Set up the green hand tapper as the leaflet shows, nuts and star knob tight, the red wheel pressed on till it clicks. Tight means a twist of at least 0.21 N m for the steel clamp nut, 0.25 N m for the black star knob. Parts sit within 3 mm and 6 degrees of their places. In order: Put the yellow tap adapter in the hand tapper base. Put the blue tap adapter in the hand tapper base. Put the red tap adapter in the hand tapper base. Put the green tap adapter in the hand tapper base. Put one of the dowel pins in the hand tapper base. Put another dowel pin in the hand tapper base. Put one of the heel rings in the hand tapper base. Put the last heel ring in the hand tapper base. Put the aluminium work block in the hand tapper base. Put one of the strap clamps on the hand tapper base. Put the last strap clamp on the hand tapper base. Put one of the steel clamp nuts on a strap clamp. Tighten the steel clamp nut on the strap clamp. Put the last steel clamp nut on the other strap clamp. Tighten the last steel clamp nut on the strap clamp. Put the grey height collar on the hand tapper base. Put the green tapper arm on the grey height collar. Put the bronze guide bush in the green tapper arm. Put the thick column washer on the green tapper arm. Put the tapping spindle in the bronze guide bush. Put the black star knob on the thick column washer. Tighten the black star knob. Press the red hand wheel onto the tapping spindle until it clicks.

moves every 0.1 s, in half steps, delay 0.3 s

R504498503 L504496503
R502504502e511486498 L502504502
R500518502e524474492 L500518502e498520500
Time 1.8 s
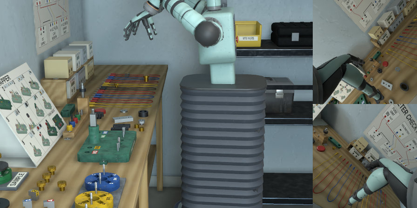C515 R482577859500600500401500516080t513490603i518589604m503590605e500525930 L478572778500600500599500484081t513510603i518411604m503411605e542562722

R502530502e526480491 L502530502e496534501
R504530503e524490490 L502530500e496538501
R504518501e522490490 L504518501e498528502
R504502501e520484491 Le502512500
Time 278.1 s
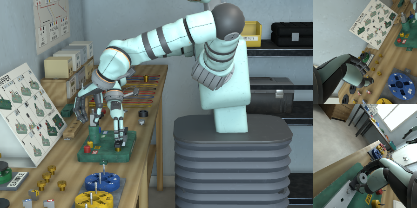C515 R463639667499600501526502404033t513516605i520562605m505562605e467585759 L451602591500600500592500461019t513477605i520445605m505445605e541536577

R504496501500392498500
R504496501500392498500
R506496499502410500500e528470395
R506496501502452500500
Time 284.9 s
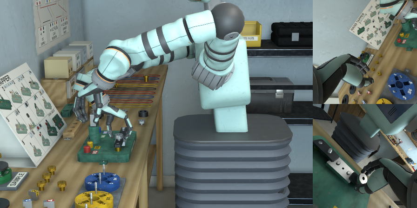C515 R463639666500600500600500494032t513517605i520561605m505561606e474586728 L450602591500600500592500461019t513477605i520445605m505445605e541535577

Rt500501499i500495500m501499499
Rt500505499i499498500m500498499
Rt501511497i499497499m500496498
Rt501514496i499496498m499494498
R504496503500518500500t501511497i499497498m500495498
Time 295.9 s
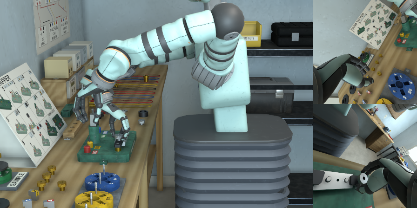C515 R463639666500600499589500454033t513517605i520562605m505562605e470589741 L450602591500600500592500461019t513477605i520445605m505445605e541535577

hold
hold
hold
hold
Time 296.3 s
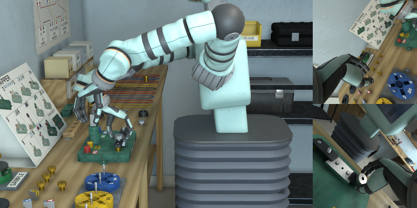C515 R464639666501600499600499494033t513517605i520562605m505562605e474586728 L451602591500600500592500461019t513477605i520445605m505445605e541536577

Rt500502500i500498500m500498500
Rt500505500i500495500m500495500
Rt500505500
Rt500505500i500495500m500495500
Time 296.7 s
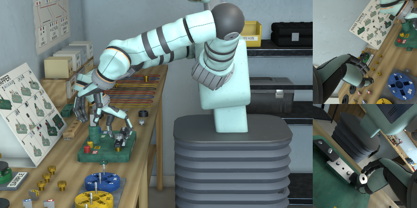C515 R464639666500600500600500494032t513517605i520562605m505562605e474586728 L451602591500600500592500461019t513477605i520445605m505445605e541536577

Rt500499500i500495500m501495500
Rt500499500i500495500m501495500
Rt500503499i500499499m500499499
Rt501510498i500498499m500498498
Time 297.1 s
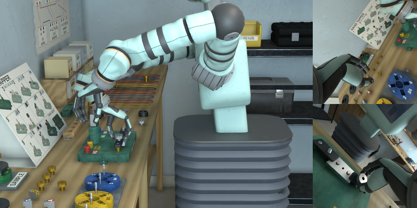C515 R464639666500600500600500494023t513520605i520556606m505556606e474586728 L450602591500600500592500461019t513477605i520445605m505445605e541536577

Rt501514497i499497499m499496498
Rt501514497i499495499m500495498
R504496503500502502500i499494499m500494498
R506496503500538502500e489516539
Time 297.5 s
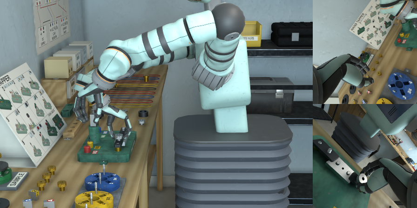C515 R464639666500600500600500494022t513521604i520556605m505556605e474586728 L451602591500600500592500461019t513477605i520445605m505445605e541536577

R504498503500582500500i499494498
R503498505498604500500
R503496505498608500500
R502498502498608500500
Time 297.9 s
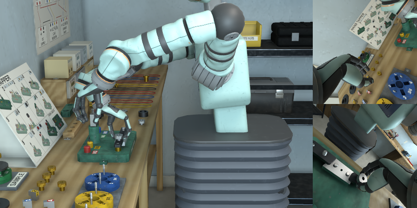C515 R464639666499600501593501464021t512522605i520555605m506555605e471588737 L450602591500600500592500461019t513477605i520445605m505445605e541535577

R502498502498608500500t504513497
R501498504498604500500
R501498504498598500500
R504498503498594500500
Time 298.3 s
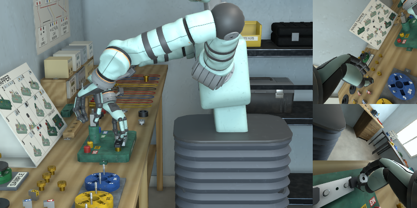C515 R464639666499600501536502407021t512522604i520555605m506556605e468586757 L451602591500600500592500461019t513477605i520445605m505445605e541535577

R506498503498594500500
R504498503498596502500
R504498503500602502500
R504496503500608502500
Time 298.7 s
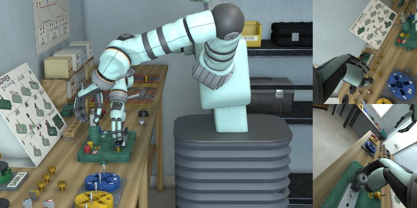C515 R464639666500600501463501407021t512523604i520556605m506557605e467576759 L450602591500600500592500461019t513477605i520445605m505445605e541535577

R504498501500610502500e507474408
R502498500502610502500
R502496502502608502500
R504496503502594502500
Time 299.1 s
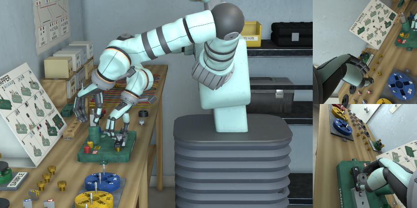C515 R464640666501600499407501462021t513523604i520557605m506557605e468574746 L451602591500600500592500461019t513477605i520445605m505445605e541536577

R502496502502554502500
hold
hold
hold
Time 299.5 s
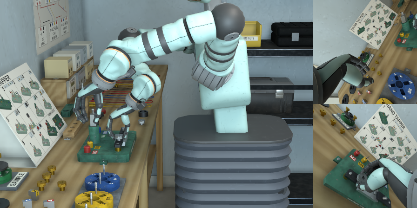C515 R464640666500600499403500525021t513523604i520557605m506556605e473567729 L451602590500600500592500461019t513477605i520445605m505445605e541536577

R502496502502496500500t501507498i499495499m499495498
R502496502502484500500t500502500i500499500m500499500
R502496502500446500500t499500500i500501500m500501500
R504496503500410500500t499499500i500502500m501502500
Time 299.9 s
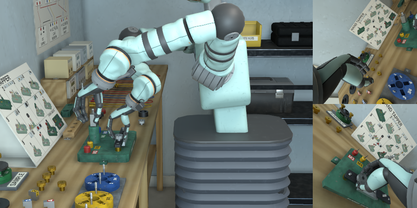C515 R464639666500600500403500525021t514523605i520556605m505556605e473567728 L451602591500600500592500461019t513477605i520445605m505445605e541536577

R504498503500398500500t499498500i500502500m500502500
R502498502498394500500t500498500i500503500m500502500e486538595
R502498502498392500500t500495500i500504500m500505500
R504498503500394500500t500496500m500504500
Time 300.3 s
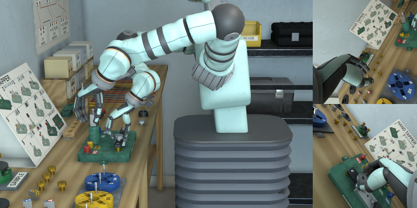C515 R464639666500600501405500468025t514521605i520559605m506558606e468574744 L450602591500600500592500461019t513477605i520445605m505445605e541536577

R504498503500398498500t499497500i500501500
R502498502498400498500
R498496500498404498500e500512510
R496496499498408500500m500499500e502556498
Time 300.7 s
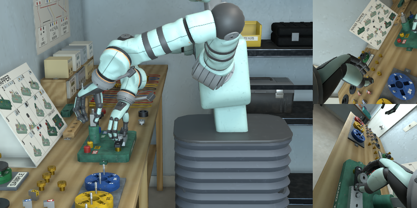C515 R464640667499600502459501409033t513517605i520562605m505563606e467576759 L451602591500600500592500461019t513477605i520445605m505445605e541535577

R500496500498406498500
R504496501500398498500
R504496501500394498500
R504496501500394498500
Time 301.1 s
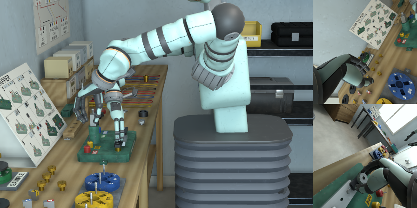C515 R463640667499600501530501405033t513516605i520562605m505562606e467585759 L450602591500600500592500461019t513477605i520445605m505445605e541536577

R504496499500392500500
R504496499502392500500
R504496501502418500500e526478403
R504496503502462500500
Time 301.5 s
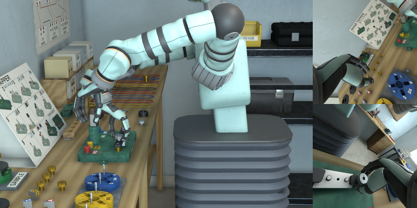C515 R463639666499600499591500458033t513516605i520562605m505562606e470589740 L450602591500600500592500461019t513477605i520445605m505445605e541536577

hold
R501496504502500502500
hold
Rt500506500i500495500m500494500
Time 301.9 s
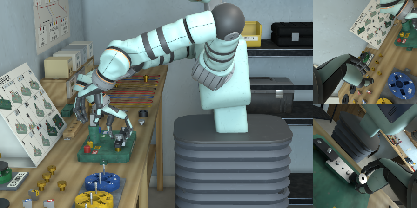C515 R464639666500600500600500494033t513516605i520562605m505562606e474587728 L451602591500600500592500461019t513477605i520445605m505445605e541535577

R504498501
Rt500506500i500495500m500494500
Ri500494500m500494500
Rt500500499i500494500m500499500
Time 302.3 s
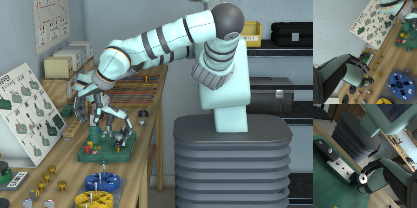C515 R464639666500600500600500494026t513520605i520558605m505558606e474586728 L451602591500600500592500461019t513477605i520445605m505445605e541536577

Rt500502499i500499500m500498499
Rt500508498i499498499m500497498
Rt501513497i499497498m500494497
R502496502500524500500t501511498m500495498
R504496503500568500500i499496499
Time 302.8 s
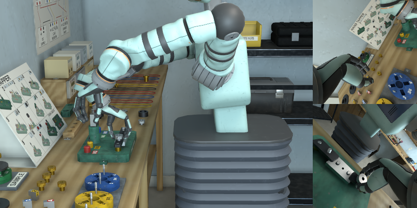C515 R464639666500600500600500493023t513520605i520555606m505556606e474586728 L451602591500600500592500461019t513477605i520445605m505445605e541536577

R503496505500598502500t501510498i499495499m500495498
R501496504498608502500t501512497m499494498e481498604
R502498502496610499500t502513497i499494499m499493498
R502498502498610500500
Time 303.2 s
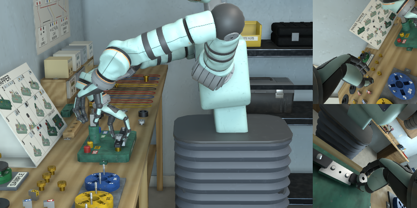C515 R464639666499600501587502451021t512522604i520556605m506556605e470588742 L450602591500600500592500461019t513477605i520445605m505445605e541535577

R502498502498604500500i499493498
R502498502498594502500
R504498503498588500500
R505498505498588500500e499480496
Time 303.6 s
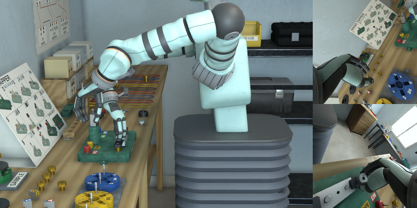C515 R463640666499600502532502405021t513523604i520556606m505556605e467584756 L451602591500600500592500461019t513477605i520445605m505445605e541535577

R506498503498592500500
R504496503498600502500
R504496503497606504500
R504498503499608504500
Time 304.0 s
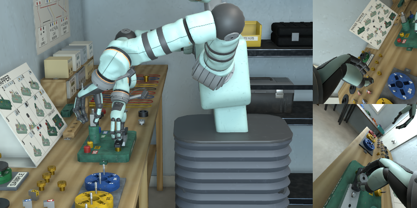C515 R464640666501600501455501411020t512523604i520556605m505556606e467573758 L450602591500600500592500461019t513477605i520445605m505445605e541536577

R504498501500608502500
R502496500500610502500e524464395
R502496502502608502500e537446387
R504496503502576502500
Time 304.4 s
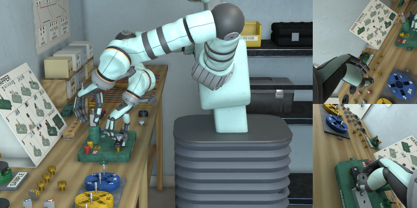C515 R464640666500600500404500472020t513523604i520556605m505556606e468571742 L451602591500600500592500461019t513477605i520445605m505445605e541536577

R504496503502532502500
hold
hold
R502496502500494500500t501510497
